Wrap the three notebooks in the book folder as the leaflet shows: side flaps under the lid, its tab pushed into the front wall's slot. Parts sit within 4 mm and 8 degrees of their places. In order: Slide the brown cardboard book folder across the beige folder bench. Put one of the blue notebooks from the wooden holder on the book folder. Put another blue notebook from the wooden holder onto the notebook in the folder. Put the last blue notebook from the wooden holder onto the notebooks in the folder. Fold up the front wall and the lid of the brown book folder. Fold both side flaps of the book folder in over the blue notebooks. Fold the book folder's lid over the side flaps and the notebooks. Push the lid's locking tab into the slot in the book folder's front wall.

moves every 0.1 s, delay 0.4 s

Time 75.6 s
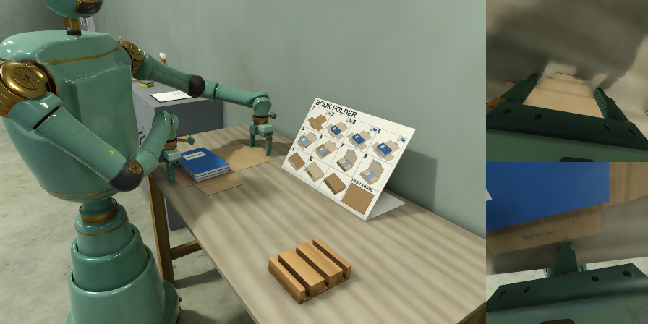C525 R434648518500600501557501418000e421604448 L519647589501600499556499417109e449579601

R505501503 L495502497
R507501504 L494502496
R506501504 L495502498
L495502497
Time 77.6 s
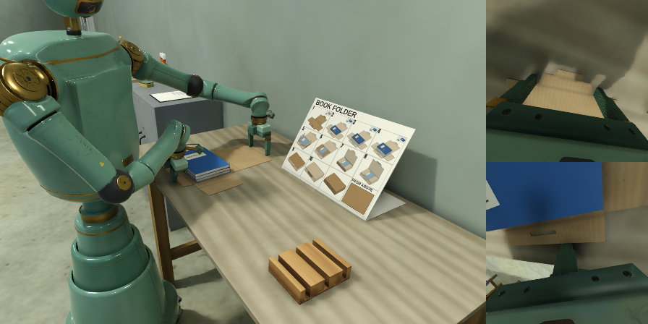C525 R435648519478593529553536423000e416608439 L518647588502600501557500418110e447579603

R507494504505505492500
R508494505506507490500
R509495505508508488500
R509496505508508487500
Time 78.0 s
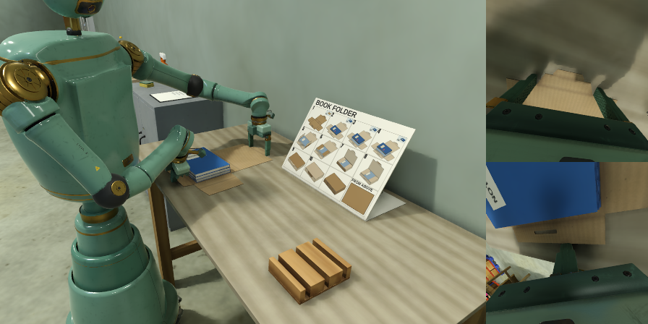C525 R435648519474589538550546427000e414610436 L518647588502600501557500418110e447579603

R508499504507507489500e480510496
R507500505504503494500e490505502 L495502495
R508502506500500500500
R510504506495496507500
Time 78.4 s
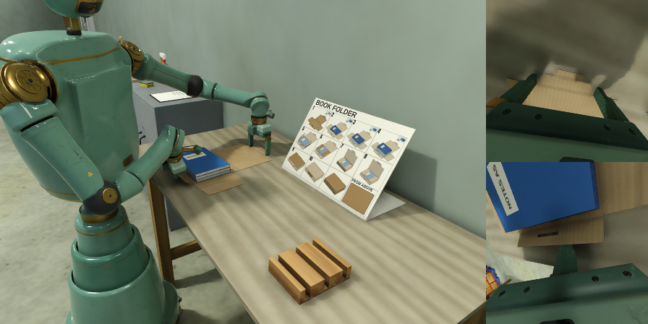C525 R436646520487588546550546426000e409613433 L518647589502600501558500418110e447579603

R510506506492493512500
R509504505492492513500
R507502504492493511500 L497502498
R506500503495496506500
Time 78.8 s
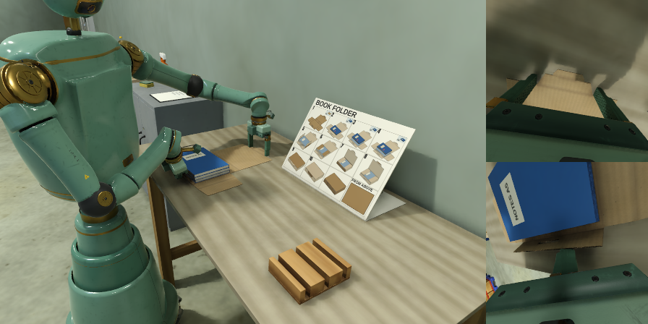C525 R440646523495586550550545426000e406614433 L518647588501600500557499418110e447579603

hold
hold
hold
L495503496
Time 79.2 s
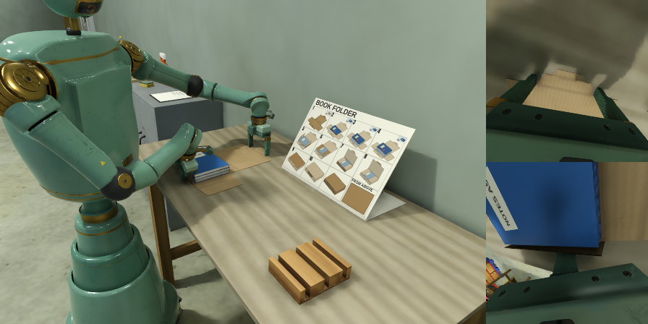C525 R442648524476589538550545426000e417608442 L518647588501600500557499418110e447579602

L494503496
hold
hold
L494501496
L494500496
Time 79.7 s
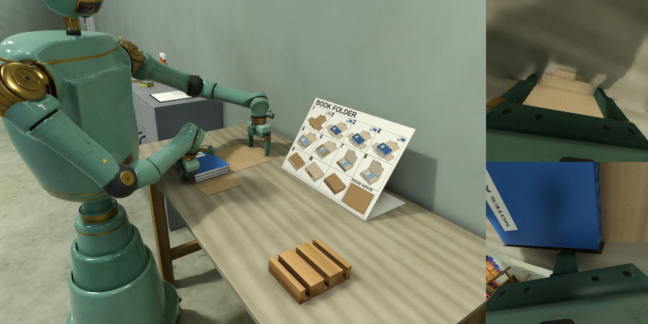C525 R442648524473589536550545426000e418606444 L518647588502600501557500418110e447579603

L494499496
L495498495
L494496495
L494494495
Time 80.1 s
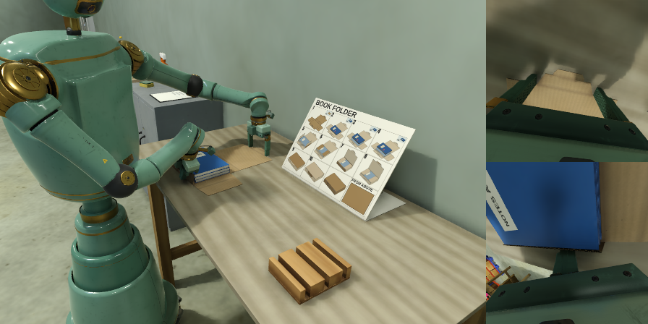C525 R442648524473589536550545426000e418606444 L518647588502600501557500418110e447579603

L494492494
L493489494
L491483493
L490478491
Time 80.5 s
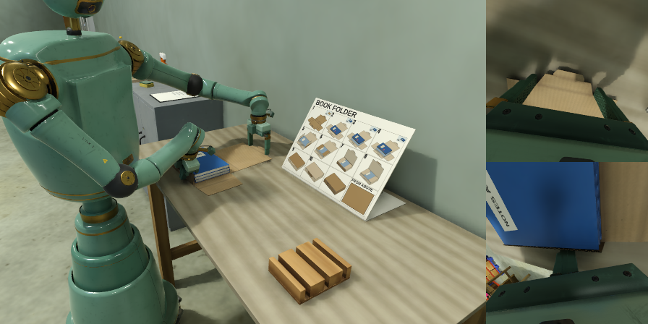C525 R442648524473589536550545426000e418606444 L518645588502600502557500418110e447578604

L487473489
L484470487
L479467484
L474466481
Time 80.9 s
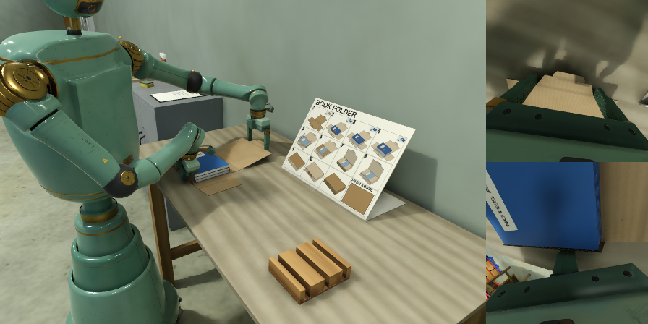C525 R442648524473589536550545426000e418606444 L517638587502600502557500418110e446575606

L469468477
R503498501 L465472475
R499489494 L460477472
R496478485 L458481471
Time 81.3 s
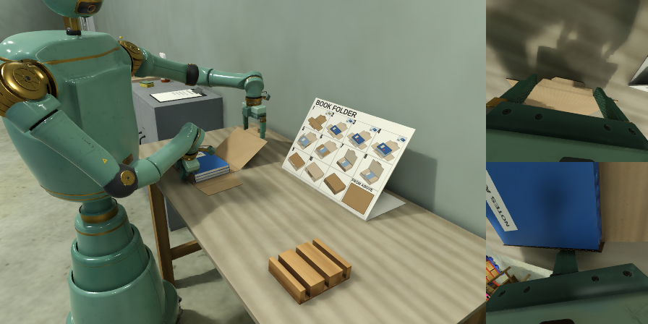C525 R442648524473589536550545426000e418606444 L512625584502600502557500418110e444569611

R504470475500502497500 L456486470
R517466468499502496500 L460491474
R528467466498502496500e517484475 L482493489
R534471465497503495500 L506491505
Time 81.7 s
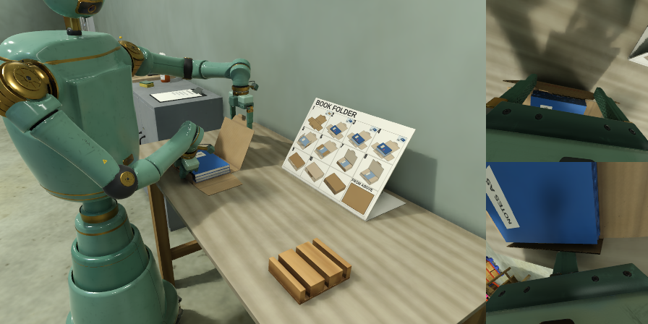C525 R442646523474589537550545426000e418606442 L499612575501600501557500418110e440563617

R536475462497504494500 L519486515
R535480458497503494500 L519481518500500501460
R532486455497503494500 L509476518500500500460
R531491453497504494500e499492474 L500474517500500500460
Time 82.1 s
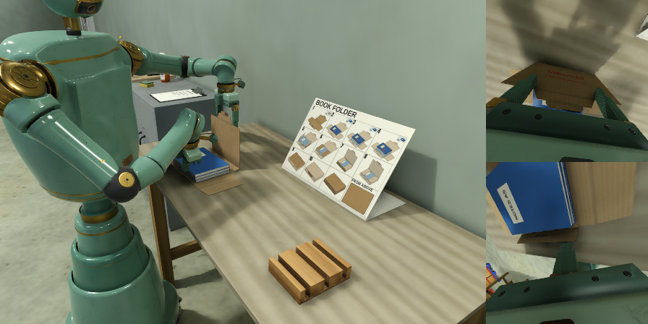C525 R451632509481591536550541424000e424602431 L485607566501600501556500417110e437562619

R530495451497504493500 L497483511500500500460
R529499450497504493500 L498494504500500500460
R530500449497504493500 L499499500500500500471
R530499450497504493500 L500500500
